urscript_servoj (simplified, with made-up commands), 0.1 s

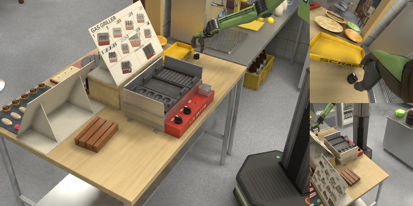R joints 0 39 60 -49 76, 376 -592 888, 0 -5 -100, 31 -95 5, 52, tips 15 13 124, 24 80 125, 6 80 126, -10 40 66. Torso joints 930. Base. Camera 1121 1336 2008, -19 -78 -60, -97 24 0
servoj([-0.0031, 0.6760, 1.0494, -0.8595, 1.3189])
rq_move(117)
set_thumb([0.015, 0.013, 0.124])
set_index([0.024, 0.080, 0.125])
set_middle([0.006, 0.080, 0.126])
set_ring([-0.010, 0.040, 0.066])
set_torso([0.930])
set_base([0.000, 0.000, 0.0000])

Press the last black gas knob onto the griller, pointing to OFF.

servoj([-0.0029, 0.6750, 1.0497, -0.8611, 1.3193])
set_middle([0.006, 0.080, 0.125])
set_ring([-0.010, 0.040, 0.065])
set_base([0.000, 0.000, -0.0005])
